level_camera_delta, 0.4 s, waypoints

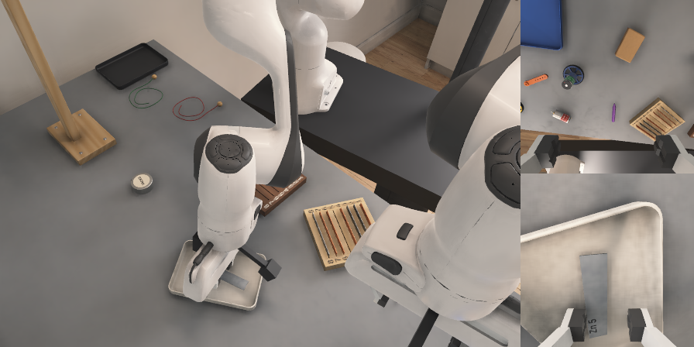R -71 739 366, -10 98 -19, -44 -21 -87, 34. L 189 504 189, 0 100 0, -81 0 58, 80. Camera 767, 0 78 63, 100 0 0

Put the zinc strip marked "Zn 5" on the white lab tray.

R500488500500500500540 L500500500
